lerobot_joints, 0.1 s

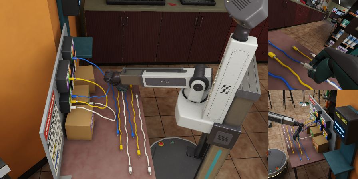R joints 1 74 127 -27 -100 157, 571 -116 845, 14 -20 -97, -88 -47 -4, 11, tips 16 34 122, 23 61 123, 6 58 123, -8 29 66, -17 31 56. Torso joints 707. Base. Camera 156 1208 2095, 17 -73 -66, -96 -29 6
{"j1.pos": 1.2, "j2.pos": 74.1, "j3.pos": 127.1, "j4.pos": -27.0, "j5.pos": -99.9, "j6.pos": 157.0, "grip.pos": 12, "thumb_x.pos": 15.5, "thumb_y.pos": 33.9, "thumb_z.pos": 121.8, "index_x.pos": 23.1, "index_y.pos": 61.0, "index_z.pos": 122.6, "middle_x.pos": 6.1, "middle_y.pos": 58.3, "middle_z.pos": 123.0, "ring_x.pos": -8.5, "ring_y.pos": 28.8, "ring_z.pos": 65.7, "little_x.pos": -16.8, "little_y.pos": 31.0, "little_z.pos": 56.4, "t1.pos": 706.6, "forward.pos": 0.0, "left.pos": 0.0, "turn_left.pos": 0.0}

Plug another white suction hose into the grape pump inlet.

{"j1.pos": 2.7, "j2.pos": 79.0, "j3.pos": 93.5, "j4.pos": -24.1, "j5.pos": -96.9, "j6.pos": 149.1, "grip.pos": 0, "thumb_x.pos": 17.0, "thumb_y.pos": 50.9, "thumb_z.pos": 115.3, "index_x.pos": 22.1, "index_y.pos": 53.5, "index_z.pos": 120.6, "middle_x.pos": 5.7, "middle_y.pos": 48.8, "middle_z.pos": 119.1, "ring_x.pos": -8.5, "ring_y.pos": 28.9, "ring_z.pos": 62.6, "little_x.pos": -16.2, "little_y.pos": 31.0, "little_z.pos": 57.5, "t1.pos": 706.6, "forward.pos": 0.0, "left.pos": 0.0, "turn_left.pos": 0.0}
